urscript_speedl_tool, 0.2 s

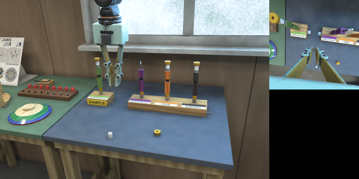R -104 358 908, -2 100 0, 96 2 -29, 14. Base. Camera 515, -2 41 91, 100 5 0

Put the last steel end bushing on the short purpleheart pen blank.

speedl(in_tool([0.124, 0.115, -0.173, 0.00, 0.00, 0.00]), a=5)
rq_move(242)
set_base([0.000, 0.000, 0.00])
